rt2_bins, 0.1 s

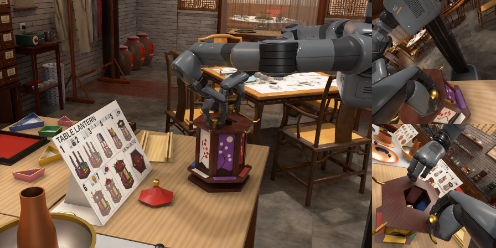R 493 -17 261, -1 0 -100, 86 50 -1, 17, tips 16 30 123, 25 65 125, 6 63 123, -14 43 57. L 523 153 253, 1 -1 -100, 80 60 0, 15, tips 17 -32 122, 25 -64 125, 6 -63 123, -13 -42 58. Base. Camera 286 1460 712, 23 -91 -33, -97 -26 3

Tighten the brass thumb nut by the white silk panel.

0 128 128 128 128 128 89 248 128 127 129 128 129 128 128 128 128 128 128 128 128 128 128 127 128 89 255 128 128 128 128 128 128 128 128 128 128 128 128 128 128 128
